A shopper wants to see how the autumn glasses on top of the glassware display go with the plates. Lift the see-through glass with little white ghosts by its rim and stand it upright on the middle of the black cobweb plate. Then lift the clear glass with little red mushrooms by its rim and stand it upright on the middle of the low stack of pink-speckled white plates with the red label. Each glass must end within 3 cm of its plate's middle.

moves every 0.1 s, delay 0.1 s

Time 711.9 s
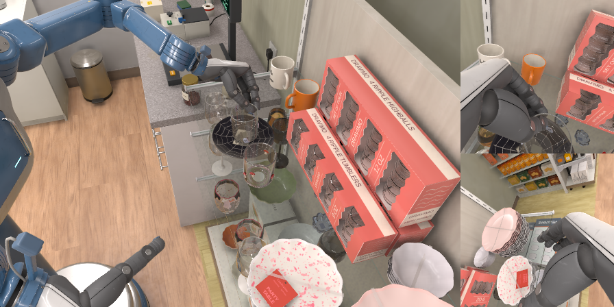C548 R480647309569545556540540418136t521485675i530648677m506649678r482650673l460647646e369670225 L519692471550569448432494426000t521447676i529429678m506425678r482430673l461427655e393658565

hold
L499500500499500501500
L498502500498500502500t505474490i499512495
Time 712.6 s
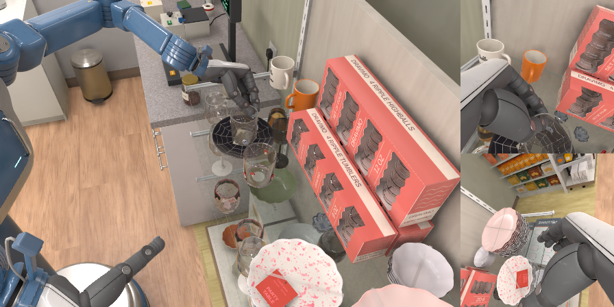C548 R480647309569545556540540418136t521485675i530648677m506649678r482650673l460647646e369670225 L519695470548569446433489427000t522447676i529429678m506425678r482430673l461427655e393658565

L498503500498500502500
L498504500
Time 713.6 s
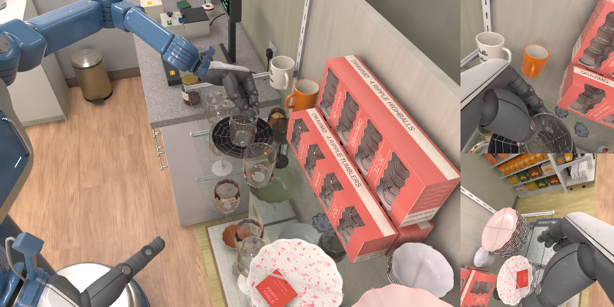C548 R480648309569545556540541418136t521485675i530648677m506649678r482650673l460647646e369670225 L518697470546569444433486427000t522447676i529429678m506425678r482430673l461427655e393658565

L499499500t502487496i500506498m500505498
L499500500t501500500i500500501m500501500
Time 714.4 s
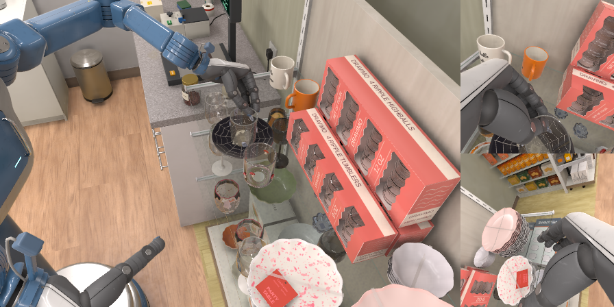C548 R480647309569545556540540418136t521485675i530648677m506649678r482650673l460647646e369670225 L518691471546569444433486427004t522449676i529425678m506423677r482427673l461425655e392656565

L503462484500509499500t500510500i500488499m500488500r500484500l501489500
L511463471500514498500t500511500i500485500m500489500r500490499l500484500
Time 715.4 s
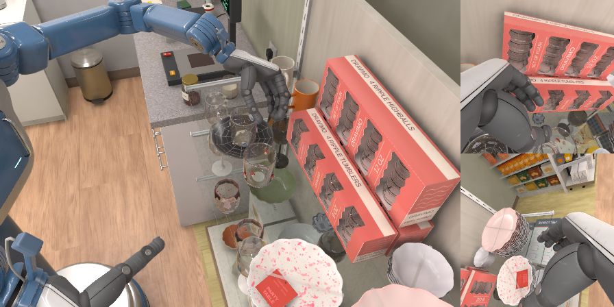C548 R480647308569545556540540418136t521485675i530648677m506649678r482650673l460647646e369670225 L530677438516567428405490470040t522465676i530403678m506403678r482402672l461399655e415661551

L503507491
L500503498500501499500
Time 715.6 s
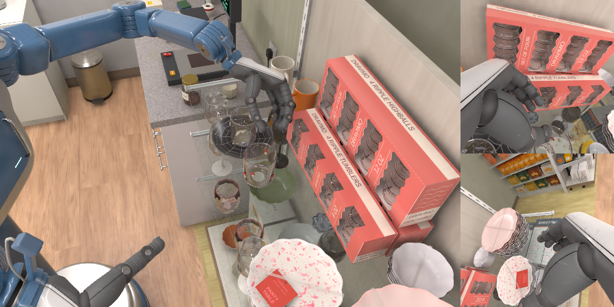C548 R480648308569545556540541418136t521485675i530648677m506649678r482650673l460647646e369670225 L531679435514567427404491474040t522465676i529403678m506403678r482402672l461399655e416662550

hold
L498500501
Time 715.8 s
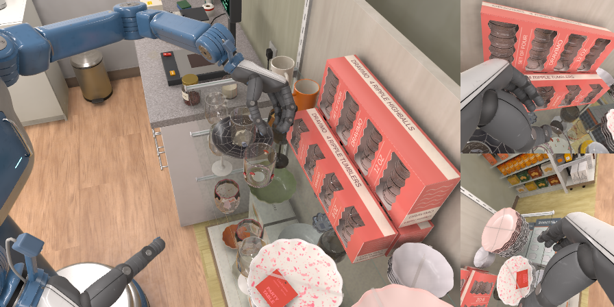C548 R480648308569545556540541418136t521485675i530648677m506649678r482650673l460647646e369670225 L532679434514567427404491474040t522465676i529403678m506403678r482402672l461399655e416662550

hold
hold
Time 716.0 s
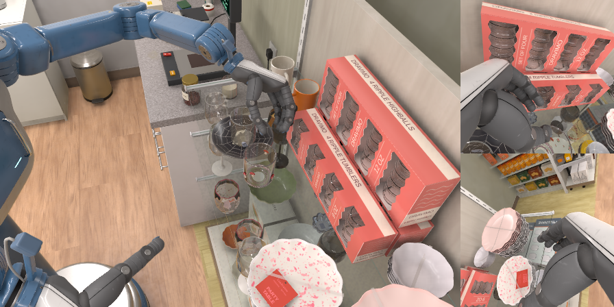C548 R480647308569545556540540418136t521485675i530648677m506649678r482650673l460647646e369670225 L531679434514567427404492474040t522465676i529403678m506403678r482402672l461399655e416662550

L499500500
hold
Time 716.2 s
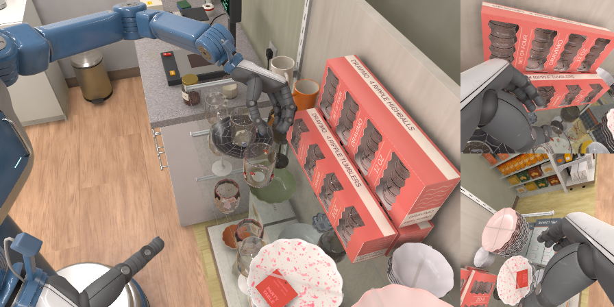C548 R480647308569545556540541418136t521485675i530648677m506649678r482650673l460647646e369670225 L531680434514567427404492474040t522465676i529403678m506403678r482402672l461399655e416662550

L498500501
hold
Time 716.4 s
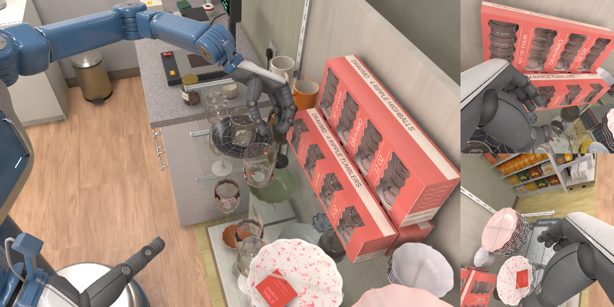C548 R480648308569545556540541418136t521485675i530648677m506649678r482650673l460647646e369670225 L532680434514567427404491474040t522465676i529403678m506403678r482402672l461399655e416662550

hold
hold
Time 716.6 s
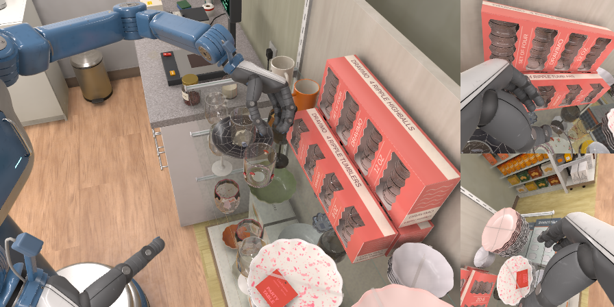C548 R480647308569545556540540418136t521485675i530648677m506649678r482650673l460647646e369670225 L531680435514567427404491474040t522465676i529403678m506403678r482402672l461399655e416662550

L500505495t500497500i500502500m500504500r500502500l500503500
L501512490t500496500i500504500m500505500r500504500l500505500
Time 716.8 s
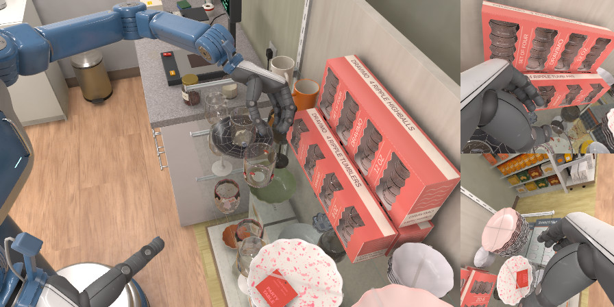C548 R480647308569545556540540418136t521485675i530648677m506649678r482650673l460647646e369670225 L531680435514567427404492474040t522464676i529403678m506403678r482402672l461399655e416662550

L502520485t500496500m500505500l500505500
L502523484t499496500i500504500m500505500r500504500l500505500e510512488
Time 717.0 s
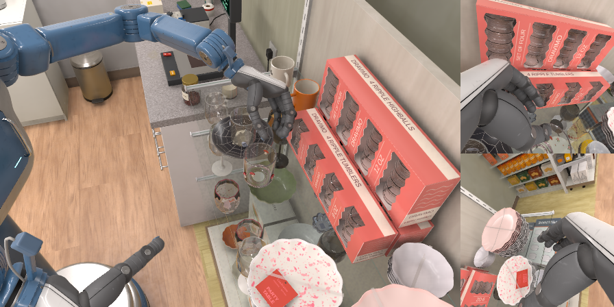C548 R480647308569545556540540418136t521485675i530648677m506649678r482650673l460647646e369670225 L532685431514567427404491474033t522461676i529407678m506407678r482406672l461404655e417665548

L502524485i500504500m500505500r500504500l500505500e509511489
L501522489t500497500i500504500m500505500r500504500l500505500e507510491
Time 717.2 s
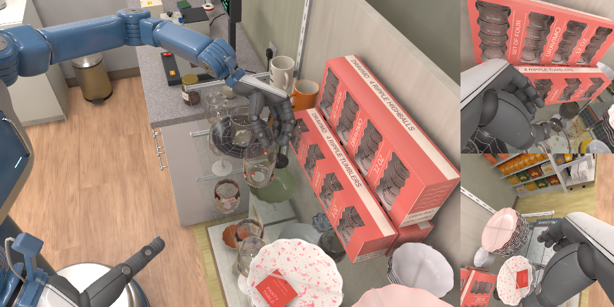C548 R480647308569545556540541418136t521485675i530648677m506649678r482650673l460647646e369670225 L532689428513567427404491475029t521459676i529408678m506410678r482407672l461406655e418666547

L500518495t500496500i500504500m500505500r500504500l500505500
L499513498i500504500m500505500r500504500l500505500
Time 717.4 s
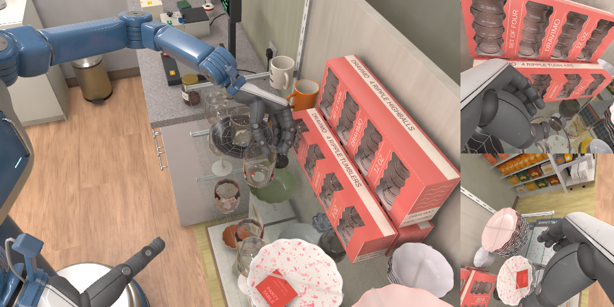C548 R480648308569545556540541418136t521485675i530648677m506649678r482650673l460647646e369670225 L533694426513567427404491474025t521458676i529411678m506413678r482410672l461409655e419668546

L499506500t500496500i500504500m500506499r500504500l500505500
Lt500496500i500504500m500506499r500504500l500506500
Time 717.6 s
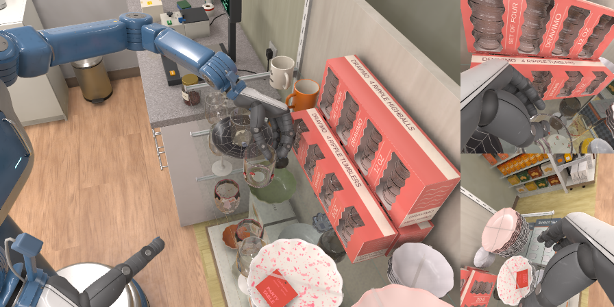C548 R480647308569545556540541418136t521485675i530648677m506649678r482650673l460647646e369670225 L533696426514567427404491474018t521455676i529414678m506417678r482413672l461414655e419670545

L499499500500500500500t500496500i500504500m500505500r500504500l500506500
Lt500496500i500504500m500504500r500504500l500506500
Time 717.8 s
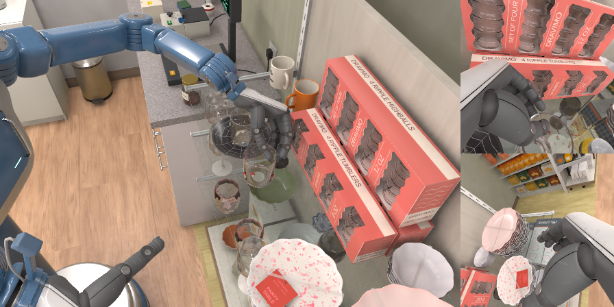C548 R480647308569545556540540418136t521485675i530648677m506649678r482650673l460647646e369670225 L533697426514567427404491474013t522453676i529416678m506420677r482415672l461416655e419670545

Lt500496500i500504500m500504500r500504500l500506500
Lt500496500i500505500m500505500r500504500
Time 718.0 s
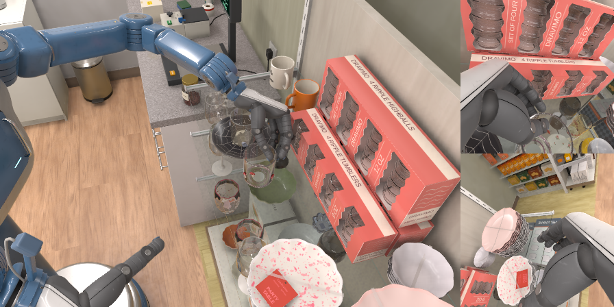C548 R480647308569545556540541418136t521485675i530648677m506649678r482650673l460647646e369670225 L533697426513567427404491474008t522450676i529419678m506423678r482418672l461420655e419670545

Lt500496500i500505500r500504500
Lt500496500i500505500m500499500r500504500
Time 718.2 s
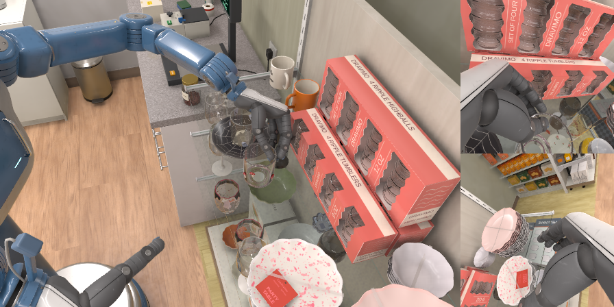C548 R480647308569545556540541418136t521485675i530648677m506649678r482650673l460647646e369670225 L533697426513567427404491474003t522448677i529422678m506425678r482421672l461423655e419670545

Lt500499500i501500500m500501500r500505500l500501500
Lt501489496i500504498m500504498r500507500l500503500
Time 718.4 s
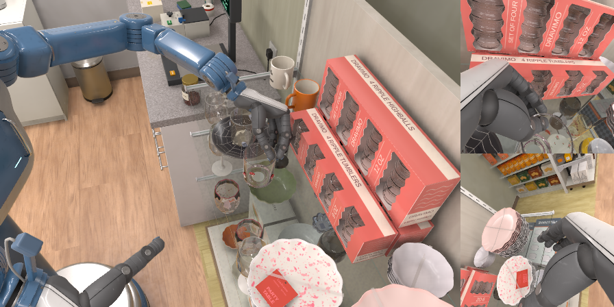C548 R480647308569545556540541418136t521485675i530648677m506649678r482650673l460647646e369670225 L533696426513567427404491474002t522447677i530425678m506424678r482424672l461424655e419670545

Lt502480493i499509496m500508497
Lt503473489i499512494m500509495
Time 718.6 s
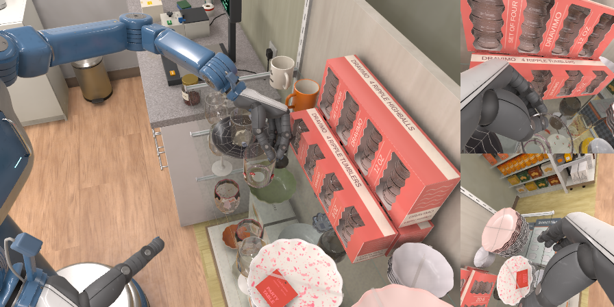C548 R480647308569545556540541418136t521485675i530648677m506649678r482650673l460647646e369670225 L533697426513567427404491474000t522445676i530426677m506425678r482427672l460425655e419670545

Li499511495
Lt502478492i499511496m501508496r500501500l500501500
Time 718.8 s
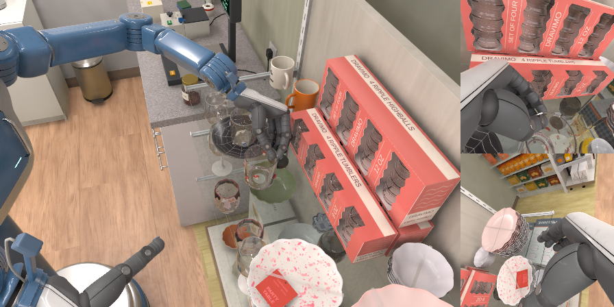C548 R480648308569545556540541418136t521485675i530648677m506649678r482650673l460647646e369670225 L533697426513567427404491474000t522444675i530426677m505426678r482429672l461426655e419670545

Lt502477491m501509496
Lt502476491i499513495
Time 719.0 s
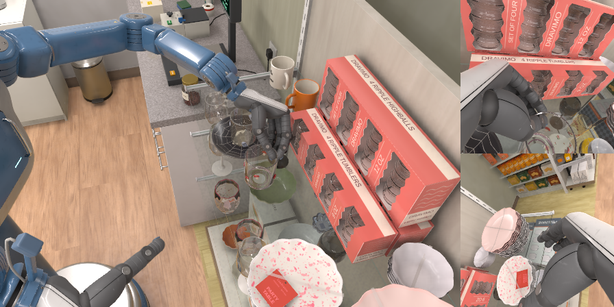C548 R480647308569545556540541418136t521485675i530648677m506649678r482650673l460647646e369670225 L533697426514567427404491474000t522444676i529426677m505426678r482430672l460427655e419670545

L498498501t502479492i500511495
L498497502t502477491i500512495
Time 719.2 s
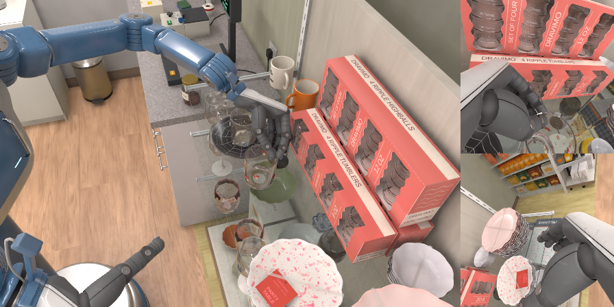C548 R480647308569545556540541418136t521485675i530648677m506649678r482650673l460647646e369670225 L533697426514567427404491474000t522444676i529426677m505426678r482430672l461427655e419670545

Lt502475490i499512495
hold
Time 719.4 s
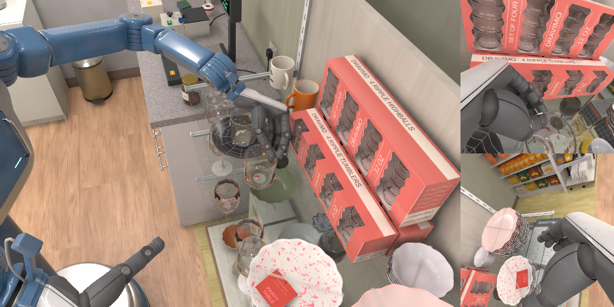C548 R480647308569545556540541418136t521485675i530648677m506649678r482650673l460647646e369670225 L533696426514567427404491474000t522444676i530426677m505426678r482430672l461427655e419670545

Lt502476490
hold
L498493500
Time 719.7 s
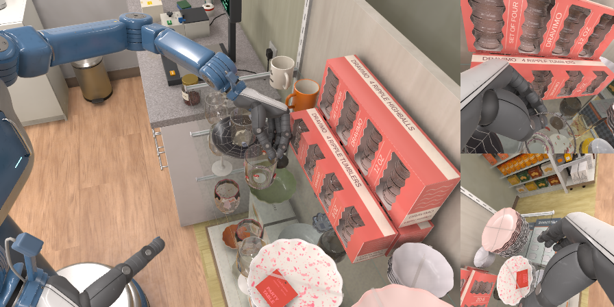C548 R480647308569545556540541418136t521485675i530648677m506649678r482650673l460647646e369670225 L533696426514567427404492474000t521444676i529426677m505426678r482430672l461427655e419669545

L498485499
L499475496500499500500
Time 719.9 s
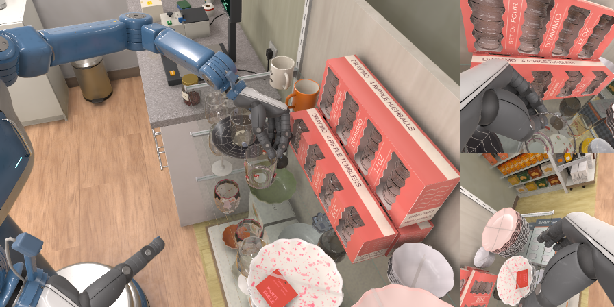C548 R480647308569545556540541418136t521485675i530648677m506649678r482650673l460647646e369670225 L533694426514567427404492474000t521444676i529426677m505426678r482430672l461427655e419669545

L499466489500498500500
L501463478500497500500
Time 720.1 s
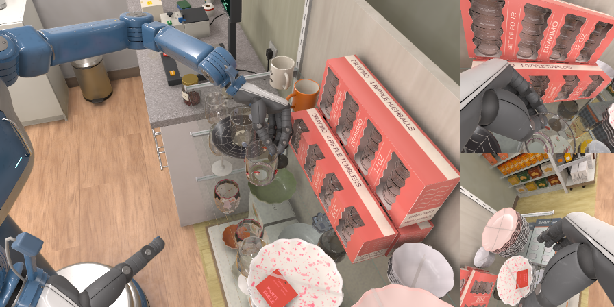C548 R480647309569545556540540418136t521485675i530648677m506649678r482650673l460647646e369670225 L533690425515567427404492473000t521444676i529426677m505426678r482430672l460427655e420668545

L502468465500495500500e530494472
L503479453500494500500e535498464
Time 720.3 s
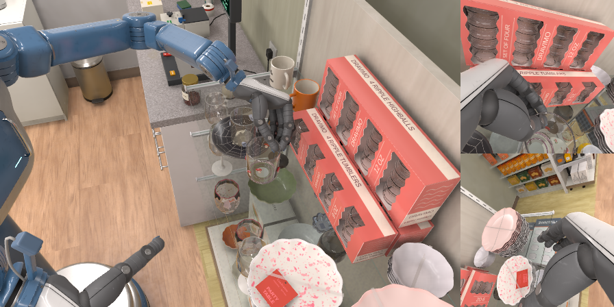C548 R480647309569545556540540418136t521485675i530648677m506649678r482650673l460647646e369670225 L534681418517567428405492470000t521444676i529426677m505426678r482430672l461427655e427666539

L504488447500493500500e537503457
L505493446500494500500e536505453
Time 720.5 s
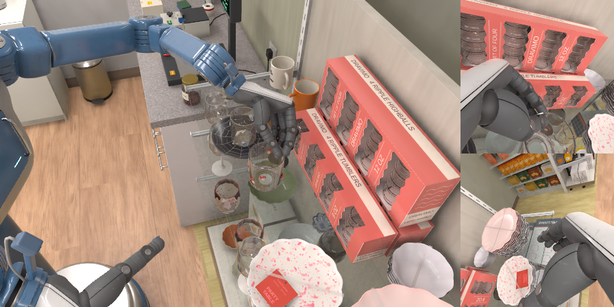C548 R480648308569545556540540418136t521485675i530648677m506649678r482650673l460647646e369670225 L535678407521567429407492465000t521444676i529426677m505426678r482430672l461427655e434666531

L505494446500494500500e534505450
L505493447500494500500e532503448
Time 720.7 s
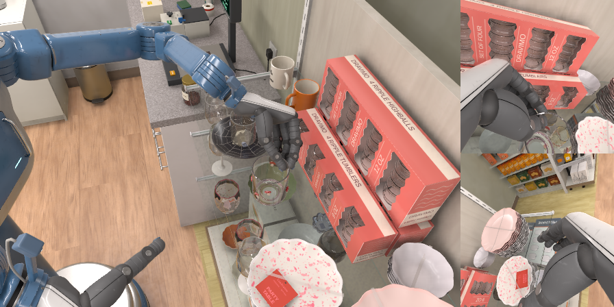C548 R480648308569545556540541418136t521485675i530648677m506649678r482650673l460647646e369670225 L537677395524567430408492461000t521444676i529426677m505426678r482430672l461427655e441667521

L504494447500494500500e530502446
L504494447500494499500t502476491m501510495e527501446
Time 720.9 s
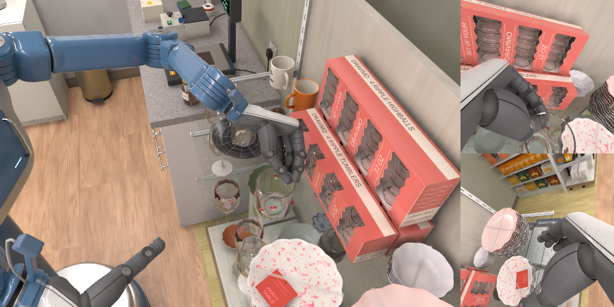C548 R480648308569545556540541418136t521485675i530648677m506649678r482650673l460647646e369669225 L538677387526567431409492458000t521444676i529426677m505426678r482430672l461427655e444667516

L504494447500494499500e525499443
L505495448500494500500e522498442
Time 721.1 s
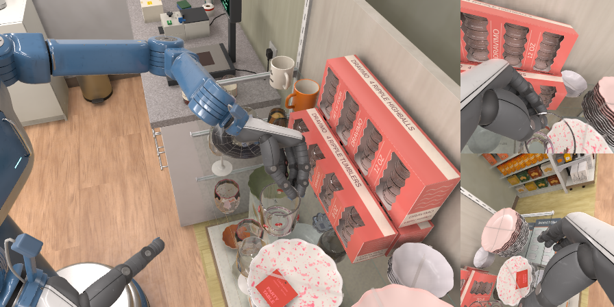C548 R480648308569545556540541418136t521485675i530648677m506649678r482650673l460647646e369670225 L540676373530567432412493454000t521444676i529426677m505426678r482430672l461427655e452667499

L505494448500494500500e519496441
L504497451499494499500e515496445
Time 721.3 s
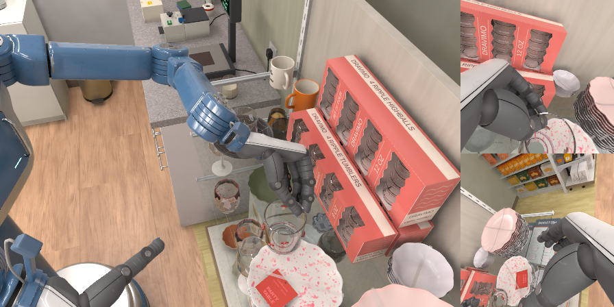C548 R480648308569545556540541418136t521485675i530648677m506649678r482650673l460647646e369669225 L541675361533567434414493450000t521444676i529426677m505426678r482430672l461427655e456666488

L503502456499494499500
L502507466500495500500
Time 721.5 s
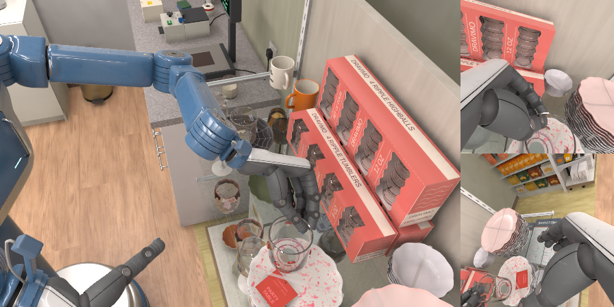C548 R480648308569545556540541418136t521485675i530648677m506649678r482650673l460647646e369669225 L543675351536567435416493447000t521444676i529426677m505426678r482430672l461427655e458665477

L502509479500497500500
L501508491
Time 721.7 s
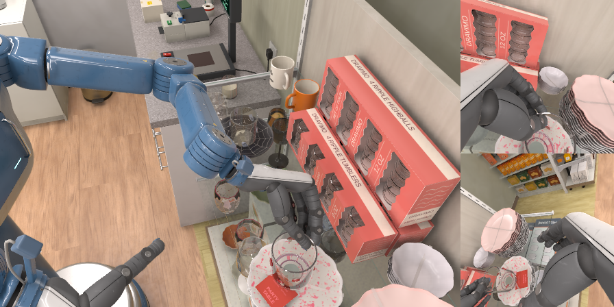C548 R480648308569545556540541418136t521485675i530648677m506649678r482650673l460647646e369670225 L543677346537567436417493445000t521444676i529426677m505426678r482430672l461427655e458666473

L499505499
hold
